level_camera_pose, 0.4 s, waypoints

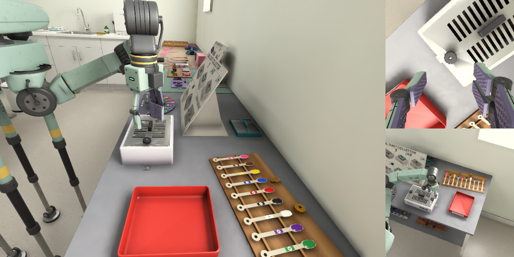R -115 252 484, -1 100 0, 56 0 83, 64. Base. Camera 415, 3 50 87, 100 -5 0
R471563371499600500556500583064 B500500500

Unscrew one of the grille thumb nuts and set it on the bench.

R471564371500600500557500582064
